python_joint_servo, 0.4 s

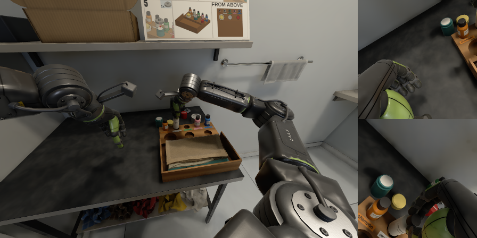R joints 88 63 -72 111 59 -86 58, 521 -312 114, 7 -2 -100, 97 -24 7, 13, tips 15 30 124, 24 58 125, 6 58 125, -10 43 56, -22 42 50. L joints 130 15 -109 101 -79 61 -108, 439 -46 160, -16 -6 -99, -96 25 14, 46, tips 15 -16 124, 21 -77 125, 4 -78 125, -13 -78 122, -28 -80 109. Torso joints 239. Base. Head -33 35. Camera 95 -50 445, 68 -45 -58, -55 -84 0
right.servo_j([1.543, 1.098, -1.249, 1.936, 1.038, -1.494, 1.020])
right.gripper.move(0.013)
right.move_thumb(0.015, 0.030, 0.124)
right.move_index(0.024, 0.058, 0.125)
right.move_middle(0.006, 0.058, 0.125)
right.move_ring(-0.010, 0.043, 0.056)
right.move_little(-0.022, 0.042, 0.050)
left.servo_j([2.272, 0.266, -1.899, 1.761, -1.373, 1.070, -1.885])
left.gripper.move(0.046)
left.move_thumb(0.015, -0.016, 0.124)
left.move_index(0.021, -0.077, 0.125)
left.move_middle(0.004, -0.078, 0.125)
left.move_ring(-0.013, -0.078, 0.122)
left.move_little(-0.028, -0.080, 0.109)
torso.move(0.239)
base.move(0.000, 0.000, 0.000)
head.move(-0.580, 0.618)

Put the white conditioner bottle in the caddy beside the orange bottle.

right.servo_j([1.541, 1.100, -1.248, 1.941, 1.041, -1.496, 1.022])
right.gripper.move(0.000)
right.move_thumb(0.015, 0.040, 0.122)
right.move_index(0.023, 0.054, 0.124)
right.move_middle(0.006, 0.053, 0.123)
left.move_index(0.021, -0.078, 0.125)
left.move_ring(-0.013, -0.077, 0.122)
left.move_little(-0.028, -0.079, 0.109)
head.move(-0.578, 0.618)
